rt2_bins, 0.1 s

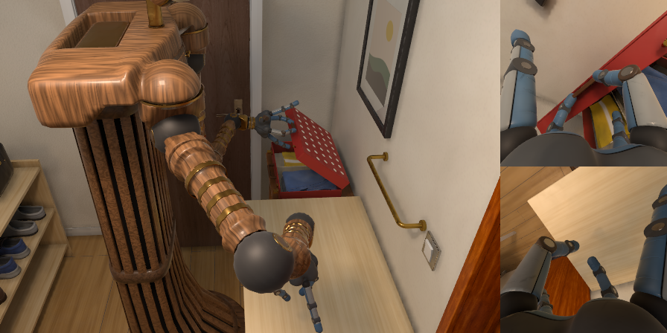R 401 -326 239, 0 0 -100, 94 33 0, 30, tips 0 -25 179, 144 0 159, 0 25 178, -145 0 159. L 512 590 302, 99 0 -13, 0 -100 -1, 53, tips 0 37 178, 124 0 174, -1 -36 177, -116 0 177. Base. Camera 223 -1177 1341, 4 81 -58, 100 -6 -1

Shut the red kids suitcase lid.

0 128 128 128 128 128 128 215 128 128 128 128 128 128 128 128 128 128 128 128 124 128 124 128 128 128 205 128 128 128 128 128 128 128 128 128 128 128 128 128 128 128
